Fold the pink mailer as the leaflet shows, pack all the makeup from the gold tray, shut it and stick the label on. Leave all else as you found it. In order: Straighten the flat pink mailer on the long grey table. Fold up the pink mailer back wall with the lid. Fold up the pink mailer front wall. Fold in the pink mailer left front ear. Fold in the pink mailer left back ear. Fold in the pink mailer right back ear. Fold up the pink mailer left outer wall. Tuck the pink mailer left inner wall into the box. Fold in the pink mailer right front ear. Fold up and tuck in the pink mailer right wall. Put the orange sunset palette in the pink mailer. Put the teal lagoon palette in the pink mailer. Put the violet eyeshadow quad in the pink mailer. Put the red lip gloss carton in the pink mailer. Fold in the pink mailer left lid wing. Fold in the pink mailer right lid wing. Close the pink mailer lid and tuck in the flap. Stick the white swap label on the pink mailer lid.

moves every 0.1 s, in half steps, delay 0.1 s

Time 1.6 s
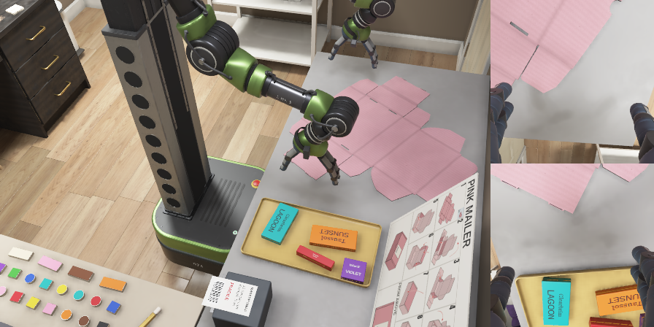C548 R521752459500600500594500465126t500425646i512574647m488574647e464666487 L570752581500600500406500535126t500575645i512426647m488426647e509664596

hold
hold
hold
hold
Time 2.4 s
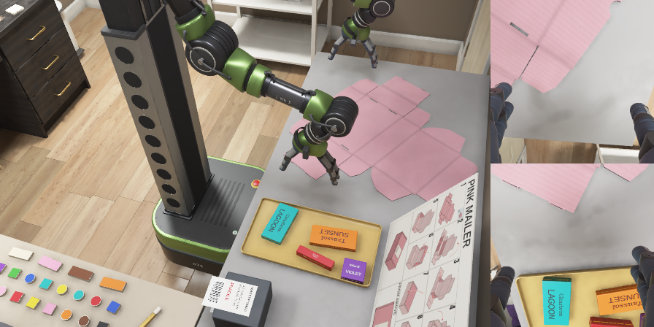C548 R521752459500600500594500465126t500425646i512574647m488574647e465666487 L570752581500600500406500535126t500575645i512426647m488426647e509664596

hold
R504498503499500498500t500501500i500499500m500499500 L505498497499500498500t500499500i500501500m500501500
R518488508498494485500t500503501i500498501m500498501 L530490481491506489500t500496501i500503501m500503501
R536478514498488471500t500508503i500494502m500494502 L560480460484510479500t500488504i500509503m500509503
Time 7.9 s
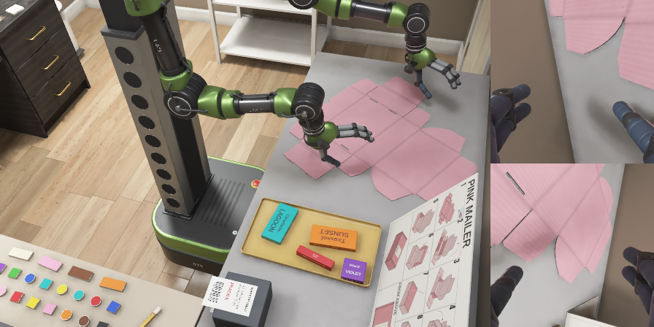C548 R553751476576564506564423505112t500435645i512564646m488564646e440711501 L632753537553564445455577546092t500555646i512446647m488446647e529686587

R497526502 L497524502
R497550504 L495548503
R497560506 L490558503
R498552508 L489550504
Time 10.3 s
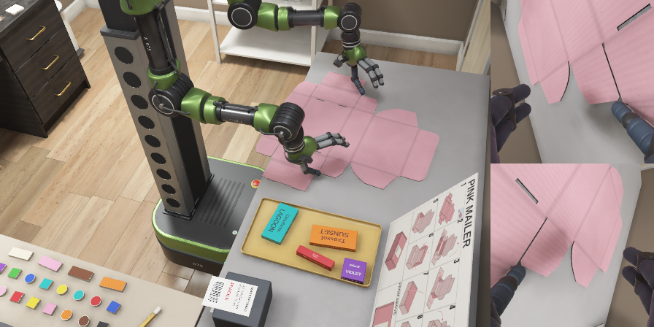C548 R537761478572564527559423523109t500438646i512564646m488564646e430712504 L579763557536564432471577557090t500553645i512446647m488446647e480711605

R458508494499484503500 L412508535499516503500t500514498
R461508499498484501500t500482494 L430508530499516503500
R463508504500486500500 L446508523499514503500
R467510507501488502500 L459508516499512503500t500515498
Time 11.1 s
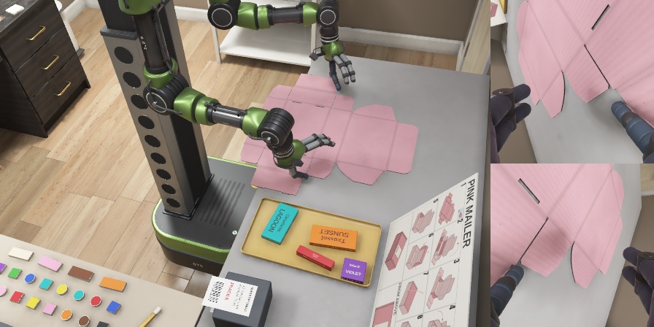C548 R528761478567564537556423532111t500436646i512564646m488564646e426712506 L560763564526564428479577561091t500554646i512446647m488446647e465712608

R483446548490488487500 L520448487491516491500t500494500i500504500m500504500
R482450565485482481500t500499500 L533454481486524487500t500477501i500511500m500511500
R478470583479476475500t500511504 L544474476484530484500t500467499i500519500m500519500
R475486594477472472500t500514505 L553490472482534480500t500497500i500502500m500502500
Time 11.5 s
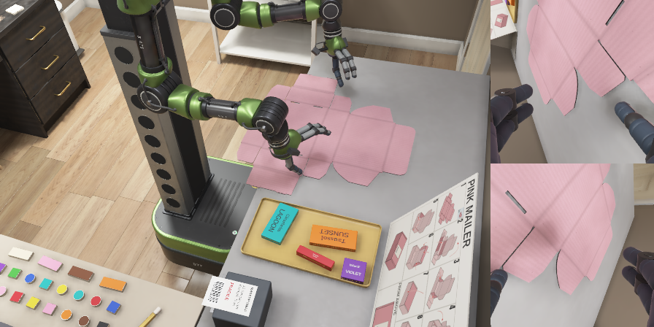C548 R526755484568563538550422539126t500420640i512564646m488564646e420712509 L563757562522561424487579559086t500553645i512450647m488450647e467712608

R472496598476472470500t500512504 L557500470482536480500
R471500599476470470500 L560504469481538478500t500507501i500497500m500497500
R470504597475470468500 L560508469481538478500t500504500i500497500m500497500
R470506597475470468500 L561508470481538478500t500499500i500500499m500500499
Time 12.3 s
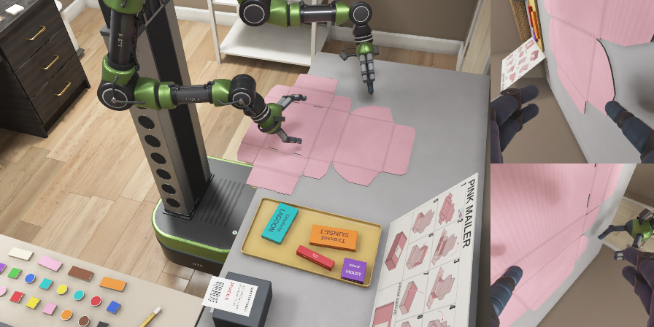C548 R518754515574551545508428569112t500434645i512564646m488564646e393705505 L581757552498540408526589538073t500546646i512455647m488455647e492709605

R469512593476470470500 L568510471481538478500t500493499i500506499m500506499
R470514590475470468500 L567510472482536480500t500501500i500501500m500501500
R472514589475470468500 L547506481488524486500
R472514585476470470500 L525504491
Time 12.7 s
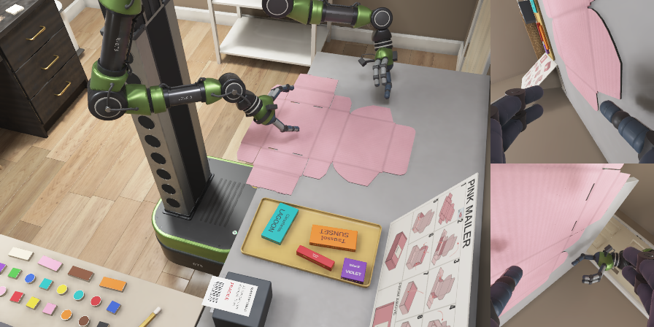C548 R513756531574545550482441579112t500434645i512564646m488564646e389702489 L593759547481530406544588519063t500540645i512460646m488460646e517698603

R477510561483478478500 L505502497498504497500i500499500m500499500
hold
hold
hold
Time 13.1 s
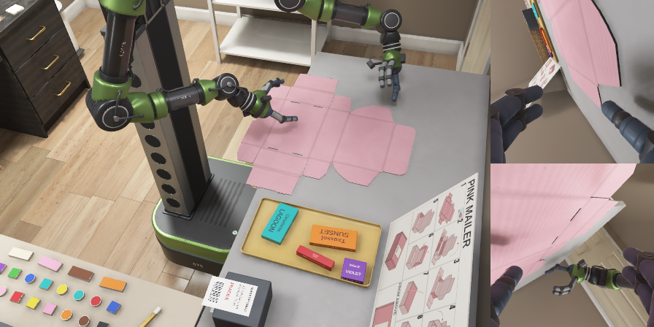C548 R511758541573541555467451581112t500434645i512564646m488564646e392702482 L595759546478529407547587516065t500542645i512459647m488459647e519697603

hold
hold
R498500501
B499500500
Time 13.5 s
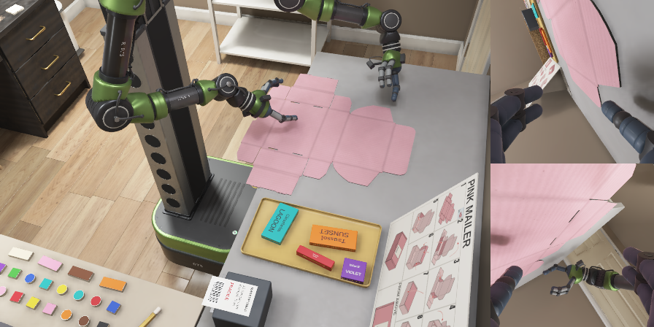C548 R510758541573541555466452581112t500434645i512564646m488564646e392702482 L595759546478529407547587516066t500542645i512459647m488459647e519697603

B491501500
B476502500
B460502500
B450503499
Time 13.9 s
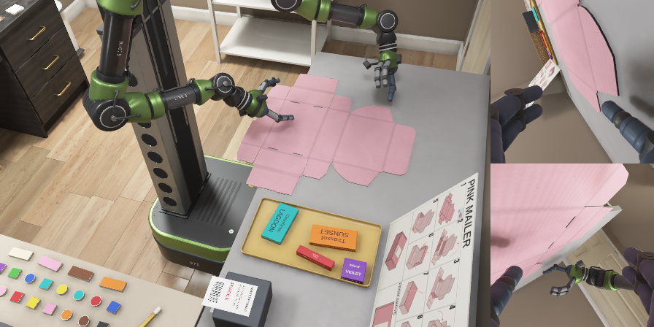C548 R506758543573541555466451581112t500434645i512564646m488564646e389702484 L591760548478529407546587516066t500542645i512459647m488459647e514697605

B448503499
B454503500
B466502500
B483501500
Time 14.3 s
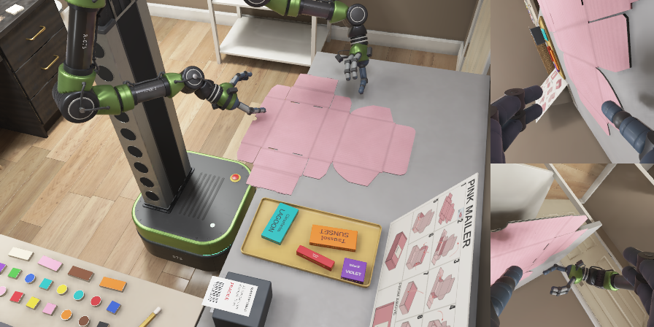C548 R483757553573540555466452581112t500434645i512564646m488564646e369702492 L568758558479529407547587516066t500542645i512459647m488459647e495697613

hold
hold
hold
hold
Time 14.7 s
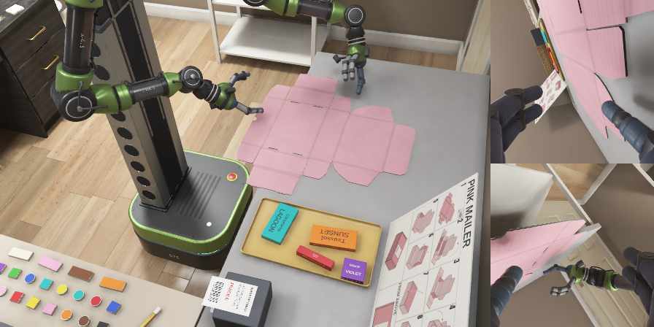C548 R484758553573541555466452581112t500434645i512564646m488564646e365702495 L569760558478529407547587516066t500542645i512459647m488459647e492697615

hold
hold
hold
hold
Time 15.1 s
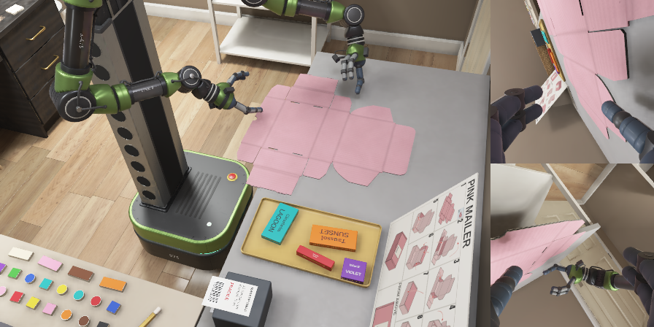C548 R482758553573541555466452581112t500434645i512564646m488564646e365702494 L567759558478529407547587516066t500542645i512459647m488459647e491697615

hold
hold
hold
hold
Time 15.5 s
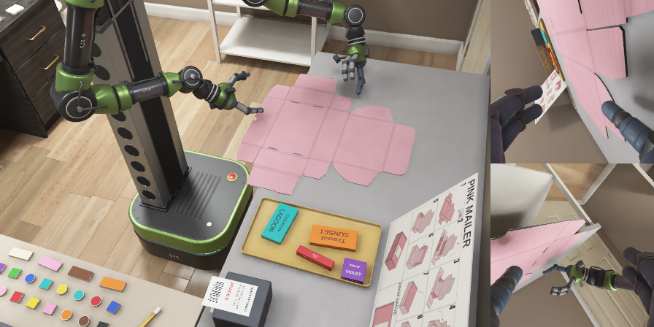C548 R483758553573541555466452581112t500434645i512564646m488564646e365702495 L568759558478529407547587516066t500542645i512459647m488459647e492697615

hold
R491526500500502500500 L494506490500502500500
R484552500500504500500 L491514480500504500500
R484562500 L487520473502506499500
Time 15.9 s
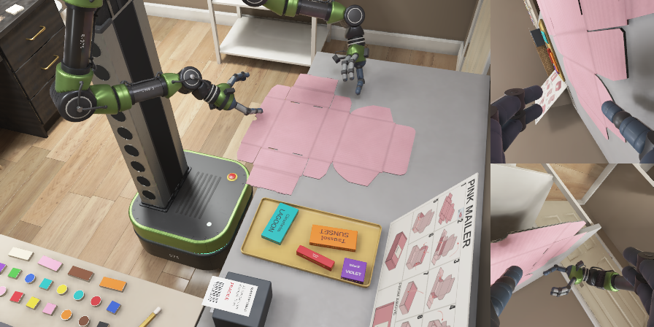C548 R482760553573541555467452581112t500434645i512564646m488564646e365702494 L568760557478529407547587516066t500542645i512459647m488459647e492697615

R488556500 L486522471502506499500
R494546501 L488516479
R496538500500502500500 L489508485500504500500
R497526502 L485502477500508500500
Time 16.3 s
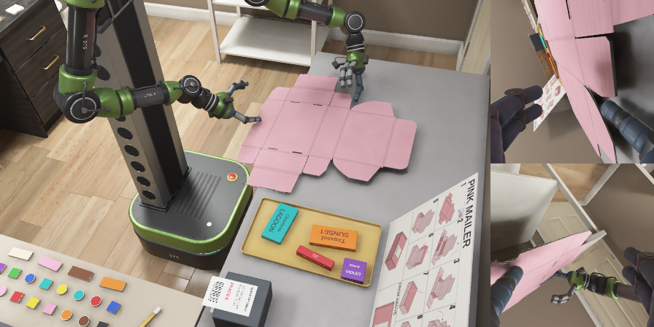C548 R481769553574541554467452581112t500435646i512564646m488564646e368703494 L566763553475529408548587515066t500542645i512459647m488459647e493696613

L477498460500516500500
L471498448500522500500
L468498440499524498500
L467498438500524500500
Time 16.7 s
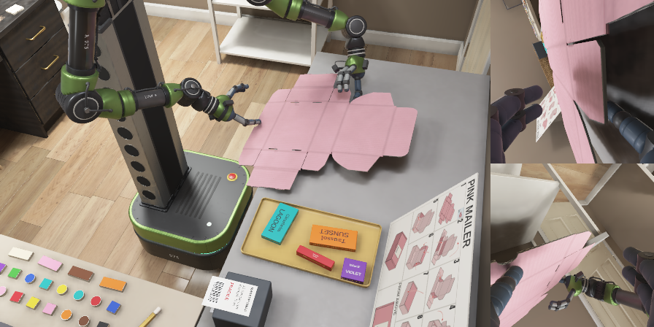C548 R481771553574541553468452582112t500435646i512564646m488564646e369703494 L562763547467529410548587510066t500542645i512459647m488459647e495694610

R497498499 L467498441500524500500
R498482501 L477496458500518500500
R502464499 L485498477
R515450494502504499500
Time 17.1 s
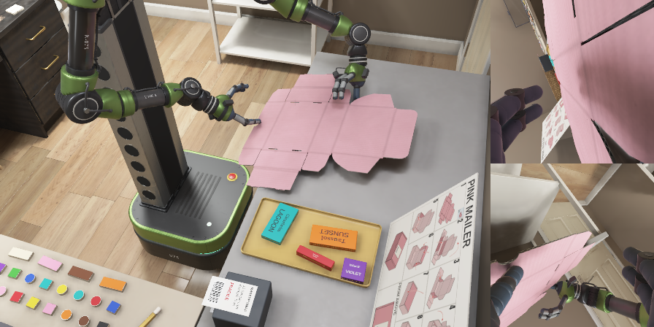C548 R481769553574541553468452582111t500435646i512564646m488564646e368703493 L558763538456529415549587504066t500542645i512459647m488459647e501689604

R532442487501508497500
R559442478503514496500
R582448470503518494500
R604470460507522496500
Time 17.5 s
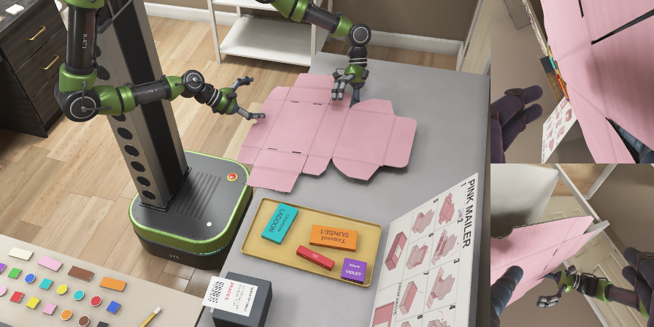C548 R487761551577540550471451583112t500435646i512564646m488564646e367703496 L557763538456529415549587504066t500542645i512459647m488459647e501688604

R617492455508524498500
R624508451509526500500
R619516451507524501500
R603524458507520501500
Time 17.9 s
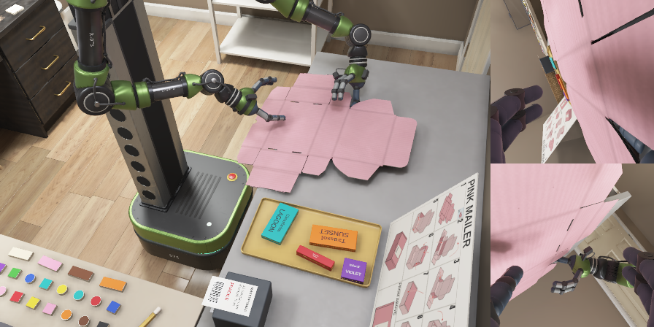C548 R506760543584536541482448583112t500435646i512564646m488564646e375708506 L558763538456529415549587504066t500542645i512459647m488459647e501688604

R580534467505516502500 Lt500499501
R548542480
R522544490
R505538497
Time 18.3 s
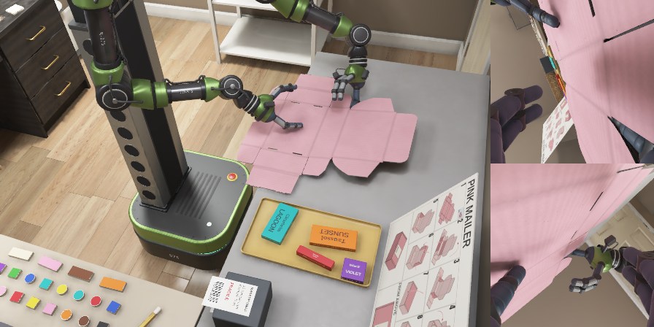C548 R518764538587535535489446583108t500439646i512564646m488564646e387711512 L557764538456529415549587504068t500545646i512459647m488459647e501689604

Rt500493499
Rt500490498 L499498498t500494499
R497524504t500487497
Rt500485497 Lt500493499
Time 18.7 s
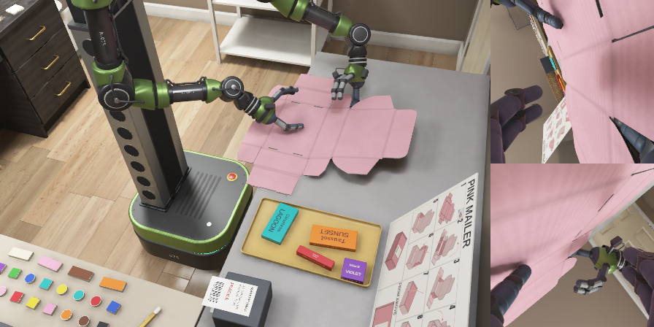C548 R519766537588535533489448585103t500444647i512564646m488564646e389711513 L557763538456529415550587504069t500546646i512459647m488459647e501688604

Rt500483496 Lt500493500
Rt500481495 L496490505494500494500t500495500i500498500m500498500
R497522504509498504500t500479495 L485472513484502484500
Rt500478494 L472458523475504475500t500499500i500495500m500495500
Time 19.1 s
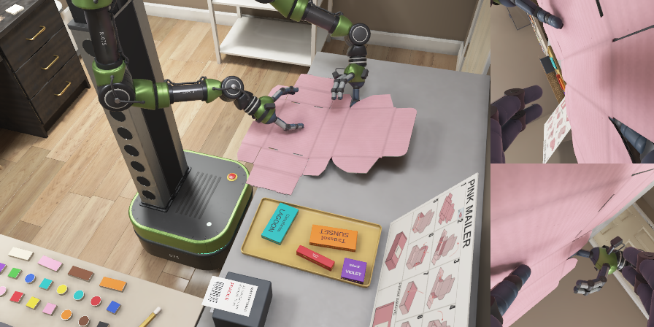C548 R519766538588535532489449585103t500443647i512564646m488564646e389711513 L557763538456528415551586503069t500545645i512459647m488459647e501689604

Rt500477494 L458450531470502471500
Rt500476493 L448450534469500469500t500501500i500494500m500494500
Rt500475492 L440454536472498470500t500501500
Rt500474492 L436462534474496471500t500502500i500494500m500494500
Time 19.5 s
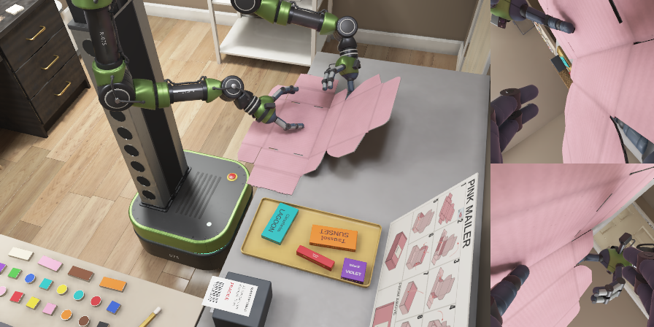C548 R519765538588535532489448585105t500442647i512564646m488564646e389711513 L551755542459522411564576489079t500549646i512454647m488453647e485700610

Rt500473491 L435472532476494474500t500501500i500496500m500496500
Rt500472491 L436480529479492479500t500503500i500494500m500494500
Rt500472490 L440486527483492482500i500496500m500496500
Rt500471490 L444492522486492483500t500503501i500494500m500494500
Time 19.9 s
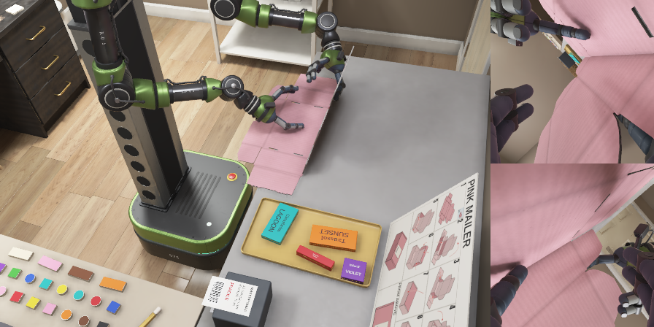C548 R519765538588535533489448585107t500440647i512564646m488564646e389711513 L541751547465516408574565483092t500557645i512448647m488448647e468708615

Rt500471489 L449498519488492486500i500496500m500496500
Rt500471489 L453502515489490488500t500502501i500495500m500495500
Rt500471488 L457506513490490490500
Rt500471488 L460510511491488491500t500502501i500495500m500495500
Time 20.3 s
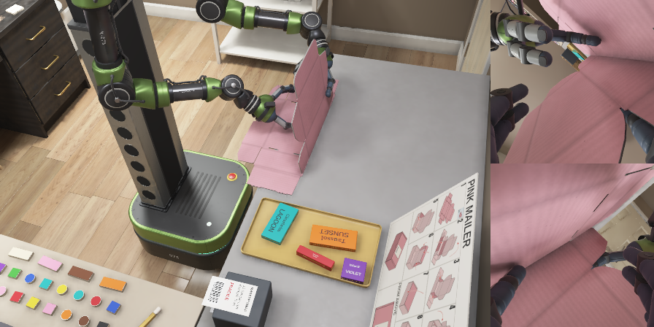C548 R519765539588534533489448585109t500438646i512564646m488564646e389711513 L532750551471512405581556482104t500563645i512442647m488442647e452711618

Rt500470488 L462512510491488491500i500496500m500496500
L462514510492486493500t500502501i500494500m500494500
Rt500470487 L464516509493484492500
Rt500469487 L464518506493484492500t500502501i500494500m500494500
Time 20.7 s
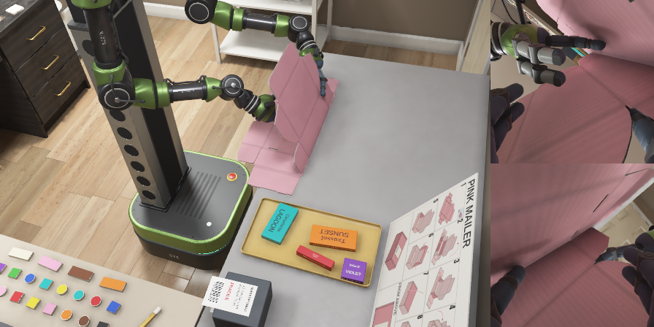C548 R519765539588534533488448585109t500437646i512564646m488564646e389711513 L527751552477509403584551485114t500568645i512437647m488437647e445712619

Rt500470487 L466518505492484493500
L472516504493486495500
Rt500470486 Lt500498501
Rt500469486 L496504497500498500500t500495502i500502501m500502501
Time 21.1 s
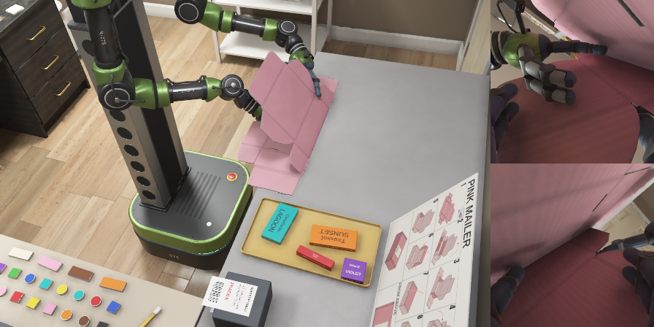C548 R519765539588534533488448585111t500436646i512564646m488564646e389711513 L522753554486505401588547490124t500573645i512432647m488432647e435712620

L510498494505504504500t500483504i500511502m500511502
L523492492507510508500t500473505i500519503m500519503
Rt500469486 L531490490508514509500t500462504i500527503m500527503
L533492489508516509500t500467500i500524501m500524501
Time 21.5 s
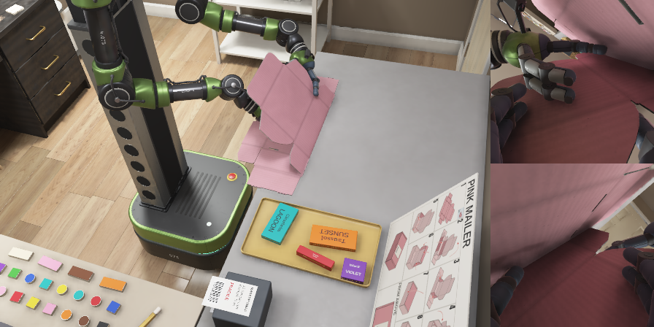C548 R519765539588534533488448585111t500436646i512564646m488564646e389711513 L524752553482507402586549487086t500551650i512449650m488448650e439712620

L534492488510516510500t500473496i500521498m500521498
Rt500469485 L536494487510514510500t500483494i500515496m500514496
L540494485511512512500t500491495i500508497m500507497
L542496485510510513500t500497498i500499499m500502499
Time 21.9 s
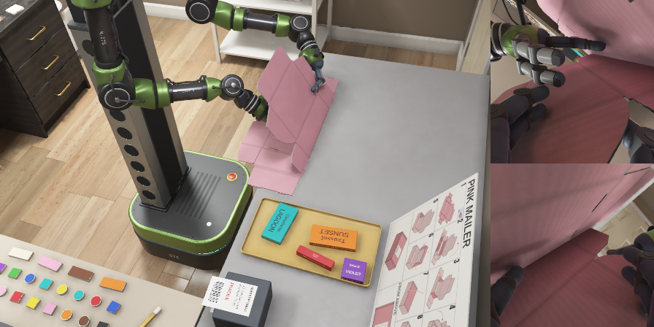C548 R519765539588534533488448585111t500436646i512564646m488563647e389711513 L528751552474510404583553483047t500530647i512468648m488465648e446712619

Rt500469486 L545498486510508513500t500510500i500489500m500493500
L547498485510508513500t500509501i500494500m500498500
Rt500469486 L548498483511508512500t500518500i500488499m500489499
L550502479512508514500t500507500i500498500m500498499
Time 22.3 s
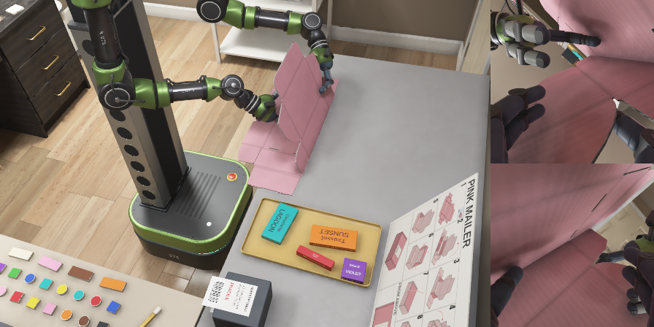C548 R519765539588534533488448585111t500435645i512564646m488564646e389711513 L535750550468512406578559482057t500536646i512462647m488462648e455711618

L554508477514508517500t500515499i500491499m500490499
L559516474518506520500t500508500i500495500m500496500
L562518472519506521500t500508499m500496500
Rt500470487 L565514484519502521500t500501500i500500501m500501500
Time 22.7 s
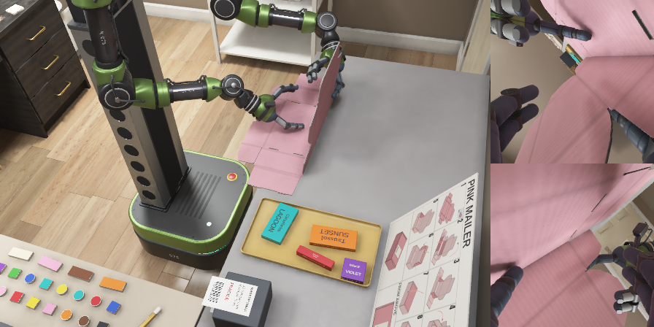C548 R519765539588534533488448585111t500435645i512564646m488564646e389711513 L543751547463516408572568483079t500550645i512454647m488454647e468708615

L565504514515492519500t500497500i500501500m500501500
R496520493 L565490542515482519500t500495500i500503500m500503500
R498500501t500471487 L561476564515474519500t500495500m500502500
R497484504 L552464572516470521500t500495500i500503500m500503500
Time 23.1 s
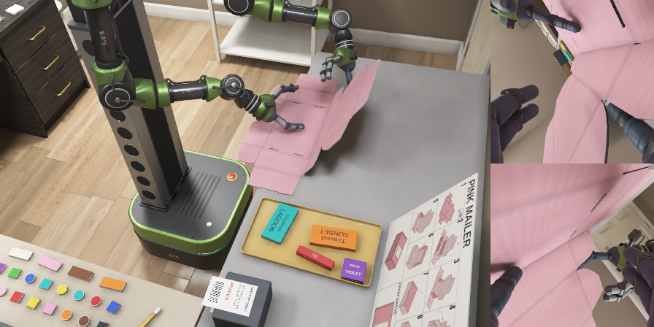C548 R520764539588535533488448585116t500431644i512564646m488564646e389711513 L554751551467521408563577494074t500547645i512456647m488456647e480703614

R497474502t500476488 L536460576517466522500t500492500i500506500m500506500
R496474497508500509500t500504503i500497501m500497501 L510460570515462523500t500497500i500503500m500503500
R497478490510500517500t500529510i500488502m500488502 L479466557515460523500t500491499i500507499m500507499
R499482489512498525500t500542512i500481502m500481502 L454470544514458522500t500485498i500511499m500511499
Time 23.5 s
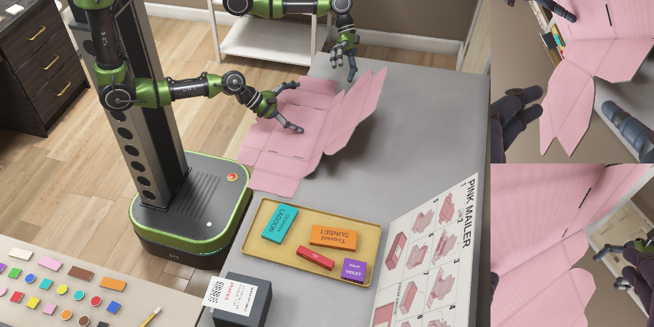C548 R520761539586538534491445583121t500423642i512561647m488561647e389711513 L559745562483526405552584514064t500541645i512460647m488460647e473706618

R501490486512498530500t500546505i500474501m500474501 L438478533514458522500t500500501i500501500m500500499
R503494485511498533500t500501499i500501499m500501499 L430482526514458522500t500504501m500498501
R506496483511498533500t500492497i500507498m500507498 L427484521512458521500
R506498483511498535500t500489497i500510498m500510498 L424486520512458521500t500502500i500499500m500499500
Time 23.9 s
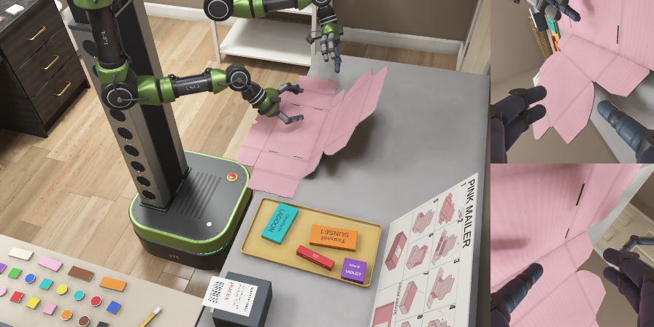C548 R520760537579548537499440580076t500453648i512546648m488546648e391711514 L550742566499532405538588530059t500538646i512463647m488462646e460710619

R506498483511498535500 L420488517511458519500
R503500485511498535500t500504500i500498500m500498500 L412494510510460517500t500497500i500502500m500502500
R503500485511498533500t500504500i500497500m500497500 L399504499505464513500t500493499i500505500m500505500
R502502483511498533500t500513500i500489500m500489500 L386514486501468511500t500497500i500502500m500502500
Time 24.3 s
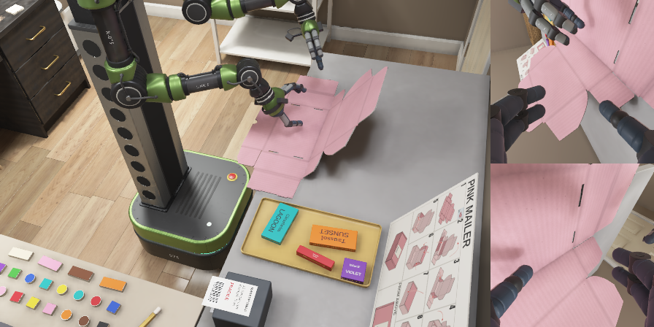C548 R521760534568560541511436576087t500447645i512552647m488552647e398712516 L538741569518539410520588542059t500538646i512463647m488463646e441712620

R504502482511498533500t500501500i500499500m500499500 L376522475497470506500t500501500m500501500
R505502484511498535500t500511500i500492500m500492500 L370528469496472505500t500502500
R505502484511498535500t500501500i500498500m500498500 L367530467495472503500
R502504483511498535500t500510499i500492499m500492499 L365532468495472503500t500499500
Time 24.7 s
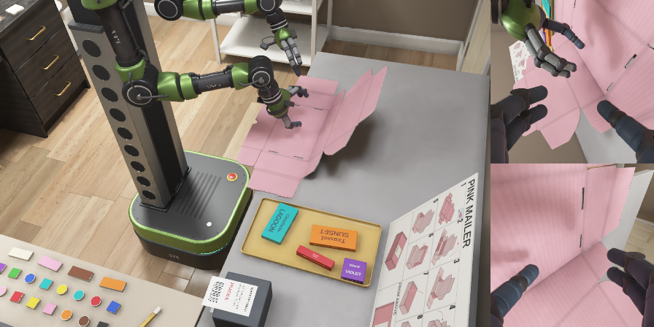C548 R522761531554570547523434571070t500457646i512544647m488544647e409712516 L516746564533539414508589544055t500537645i512464647m488465647e413708627

R502504483510498534500t500501500i500498500m500498500 L365532468495472503500
R501502486508498527500t500510499i500493500m500493500 L387526474495478503500
R501500493505498518500t500498500i500500501m500500501 L428514486
R501500497 L465506495
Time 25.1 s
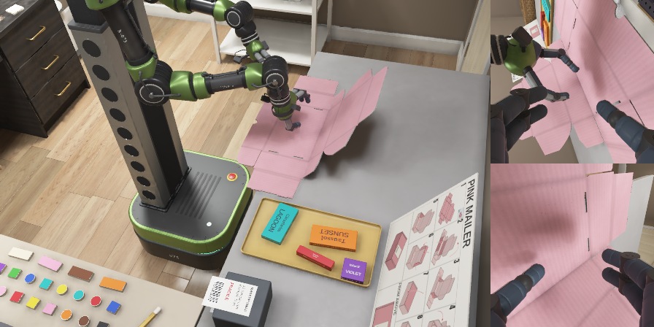C548 R522761529542575551533435568059t500463645i512539647m488539647e418711516 L498750560543538418501590543054t500536645i512464647m488465647e402700645

Ri500502500m500502500
L495500498
hold
hold
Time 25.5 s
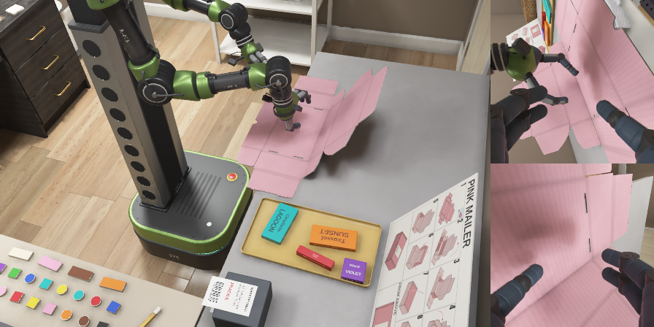C548 R522762529541575551534435568065t500458645i512541647m488541647e419710516 L497750560544538418501591542054t500536645i512464647m488465647e402700646

R497502495499500503500t500502501i500497500m500497500 L464518486500498500500
R497506490499500507500t500507500i500495500m500495500 L431538470500496500500
R498508485499500510500t500505500 L408558458500496500500i500501500m500501500
R497510483497500511500t500504499 L405570457499496498500
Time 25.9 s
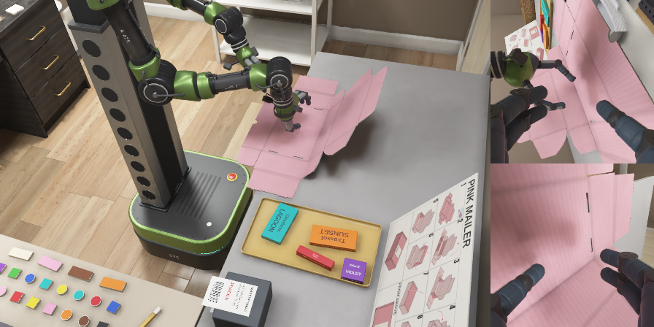C548 R522762528540576551535436568059t500462646i512538647m488538647e419710516 L491754557545538419500591542054t500536645i512464647m488465647e404699652

R497510483497502511500t500514497i500488498m500488498 L425586464
R497510483497502511500t500505500i500495500m500495500 L449600471
R497510483497502511500t500504501i500495500m500495500 L485600474
R495510482499500510500t500504500i500496500m500496500 L519588473
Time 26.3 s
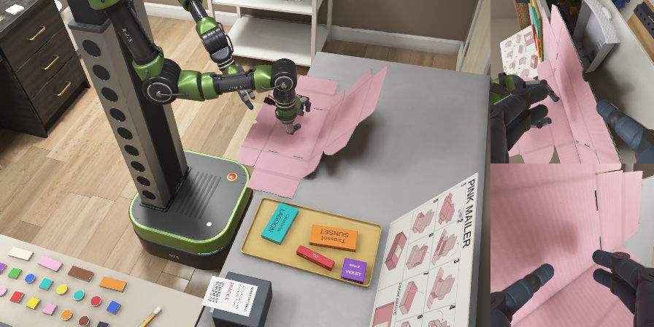C548 R522764525535580550540440569043t500471644i512530646m488530646e422710515 L480768551546537420500591542054t500536645i512465647m488465647e421699663

R494518485499500510500t500515496i500488497m500488497 L557560466
R495528487t500502500i500498500m500498500 L584530462
R496538493498500505500t500496502 L567496472
R495544496t500492503 L532470487
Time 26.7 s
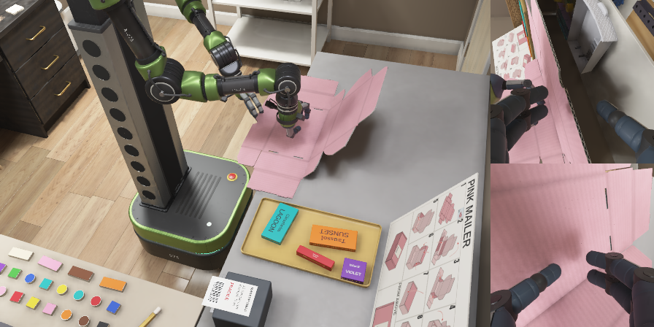C548 R521768523531582549543442569033t500475644i512526646m488526646e425709514 L490777545546537419500591542053t500536645i512465647m488466647e422705649

R496536500 L500452500
Rt500494501 L488444507
Rt500489503 L493440504
Rt500486504 L501440502
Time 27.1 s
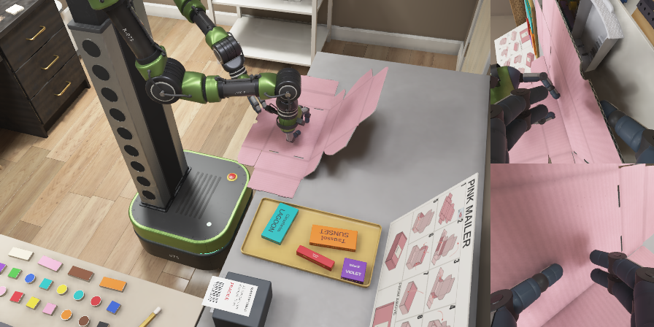C548 R521771522531582548543443570029t500481642i512528646m488528646e426709514 L490770545546537419500591542054t500536645i512465647m488466647e421704650

Rt500483505 L511440496t500499500
Rt500481505 L518442492t500497500
Rt500478505 L528444489t500494500
Rt500476505 L535448485t500492499
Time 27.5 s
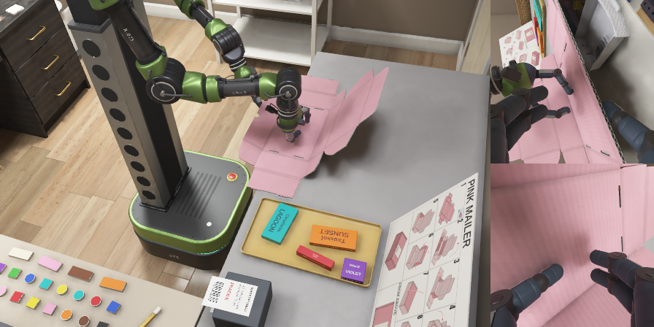C548 R521771522530582548543443570029t500481642i512528646m488528646e426709514 L492761545546537420500591542059t500541646i512465647m488466647e419704652

R496516505t500474505 L545456482t500491499
Rt500473505 L550464479t500490499
Rt500471505 L554474477t500489499
Rt500470505 L557482475t500489499
